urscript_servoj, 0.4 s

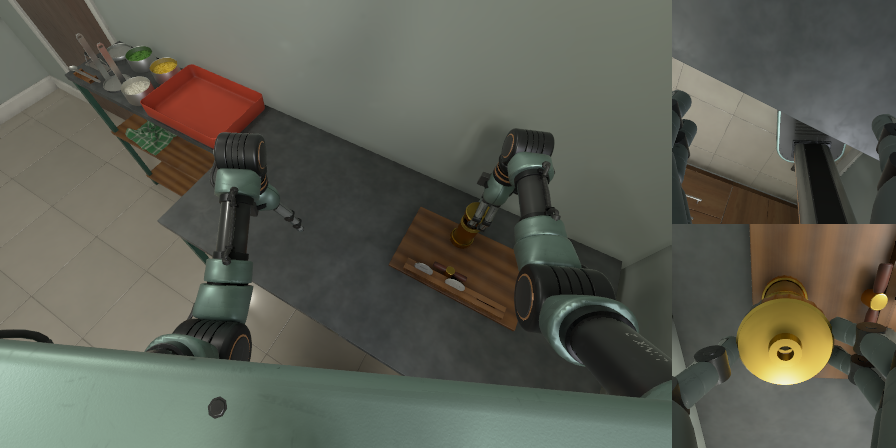R joints 35 10 55 8 -90 -165, 593 -327 160, 0 0 -100, -94 35 0, 61, tips 0 -39 145, 12 39 146, -12 39 146. L joints 13 -8 98 -8 -112 89, 480 195 218, 0 0 -100, 0 -100 0, 126, tips 0 75 145, 12 -74 147, -12 -74 147. Torso joints 877. Base. Camera 122 5 862, 50 4 -87, 8 -100 0
servoj([0.6075, 0.1688, 0.9623, 0.1380, -1.5711, -2.8782]) # right
rq_move(132) # right
set_thumb([0.000, -0.039, 0.145]) # right
set_index([0.012, 0.039, 0.146]) # right
set_middle([-0.012, 0.039, 0.146]) # right
servoj([0.2328, -0.1403, 1.7188, -0.1468, -1.9492, 1.5489]) # left
rq_move(0) # left
set_thumb([0.000, 0.075, 0.145]) # left
set_index([0.012, -0.074, 0.147]) # left
set_middle([-0.012, -0.074, 0.147]) # left
set_torso([0.877])
set_base([0.000, 0.000, 0.0000])

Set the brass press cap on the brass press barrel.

servoj([0.6116, 0.1676, 0.9399, 0.1365, -1.5516, -2.8806]) # right
rq_move(162) # right
set_thumb([0.000, -0.005, 0.135]) # right
set_index([0.012, 0.011, 0.140]) # right
set_middle([-0.012, 0.012, 0.140]) # right
set_base([0.000, 0.000, 0.0001])
